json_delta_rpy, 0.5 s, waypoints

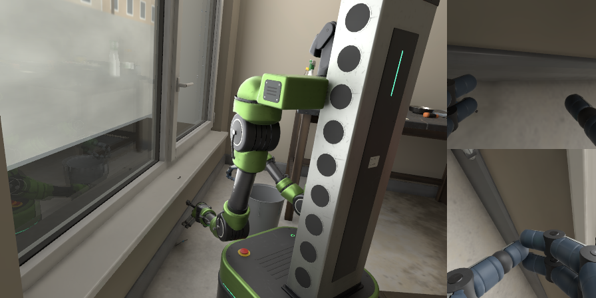R 597 -91 364, 77 31 -56, 52 21 83, 0, tips 0 -3 144, 12 7 142, -12 7 142. L 657 102 129, 70 9 -71, 50 -77 39, 80, tips 0 49 146, 12 -48 147, -12 -48 147. Camera -583 794 967, 78 -55 -29, -55 -83 10

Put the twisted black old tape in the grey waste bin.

{"right": {"position": {"x": 0.0, "y": 0.0, "z": -0.2}, "thumb": {"thumb_x": 0.0, "thumb_y": 2.3, "thumb_z": -1.0}, "index": {"index_x": 0.0, "index_y": -1.8, "index_z": -0.8}, "middle": {"middle_x": 0.0, "middle_y": -1.2, "middle_z": -0.6}}, "left": {"position": {"x": -40.5, "y": 42.6, "z": -29.8}, "rotation": {"roll": -17.9, "pitch": 19.2, "yaw": 38.2}, "thumb": {"thumb_x": 0.0, "thumb_y": 0.0, "thumb_z": 0.1}, "index": {"index_x": 0.0, "index_y": 0.1, "index_z": 0.4}, "middle": {"middle_x": 0.0, "middle_y": 0.1, "middle_z": 0.4}}}
